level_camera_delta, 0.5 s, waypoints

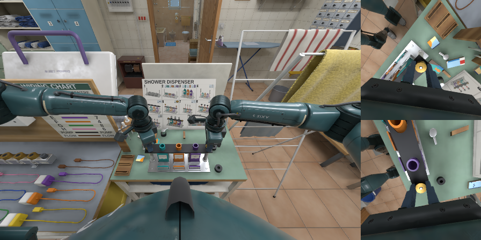R 122 439 299, -1 100 0, 7 0 100, 25. L -136 439 299, -1 100 0, -50 0 87, 27. Base. Head 0 44. Camera 566, 0 69 72, 100 0 0

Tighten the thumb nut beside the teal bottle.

R501500501500496499510 L500500500499496499515 B500500500
